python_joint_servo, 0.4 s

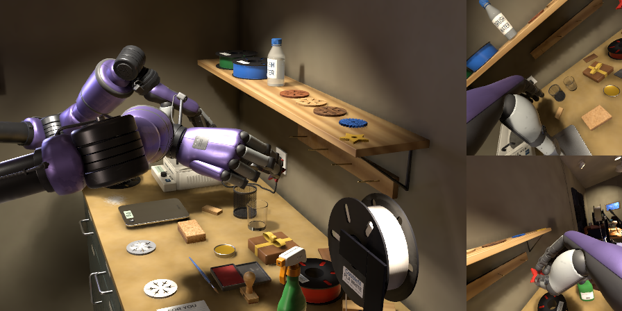R joints 114 20 -108 99 -147 104 -19, 977 -197 332, 84 0 -54, 22 -92 33, 11, tips 27 57 218, 42 92 220, 10 96 220, -17 76 98, -39 73 89. L joints 75 29 -40 101 42 -106 41, 864 271 240, 0 0 -100, -100 0 0, 168, tips 26 18 216, 37 -182 218, 7 -183 219, -22 -184 213, -49 -181 180. Torso joints 355. Camera 377 -1530 873, 33 89 -33, 94 -35 0
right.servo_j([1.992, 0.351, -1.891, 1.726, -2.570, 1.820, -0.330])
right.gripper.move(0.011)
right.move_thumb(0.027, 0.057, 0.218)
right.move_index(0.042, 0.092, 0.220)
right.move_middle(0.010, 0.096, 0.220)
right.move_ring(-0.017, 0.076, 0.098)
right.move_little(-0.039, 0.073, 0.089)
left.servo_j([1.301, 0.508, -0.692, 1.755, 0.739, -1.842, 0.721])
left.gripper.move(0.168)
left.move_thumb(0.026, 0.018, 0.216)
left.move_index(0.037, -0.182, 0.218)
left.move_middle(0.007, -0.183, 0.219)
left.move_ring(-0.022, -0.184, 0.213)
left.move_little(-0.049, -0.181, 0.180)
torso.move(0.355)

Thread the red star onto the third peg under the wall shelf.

right.servo_j([2.002, 0.348, -1.902, 1.723, -2.557, 1.815, -0.327])
right.gripper.move(0.000)
right.move_thumb(0.027, 0.066, 0.215)
right.move_index(0.040, 0.088, 0.218)
right.move_middle(0.010, 0.092, 0.218)
right.move_ring(-0.018, 0.076, 0.098)
right.move_little(-0.038, 0.073, 0.089)
left.servo_j([1.301, 0.508, -0.692, 1.757, 0.739, -1.843, 0.722])
